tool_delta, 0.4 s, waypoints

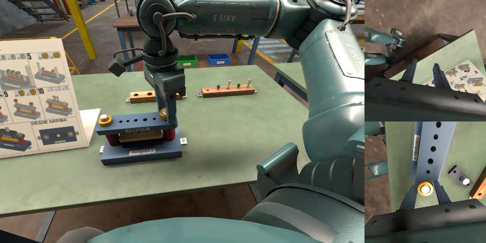R -41 252 306, 1 100 1, -52 0 85, 42. L -496 142 31, 0 100 -1, -79 0 61, 40. Base. Head -32 43. Camera 380, 0 68 73, 100 0 0

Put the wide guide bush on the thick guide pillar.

R500500493500500500500 L500500500 B500500500
